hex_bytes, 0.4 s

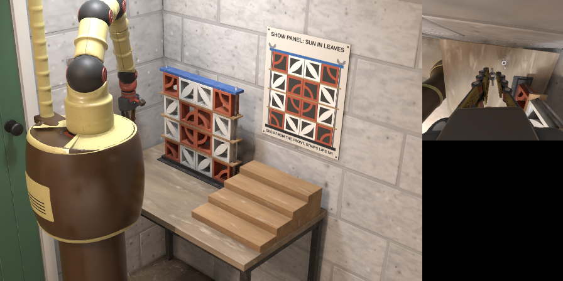R -355 1093 2479, 0 100 1, 57 -1 82, 18. Base. Camera 1255, 0 41 91, 100 -1 0

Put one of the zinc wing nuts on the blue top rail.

7518F13578087FF4F0EFC800800800
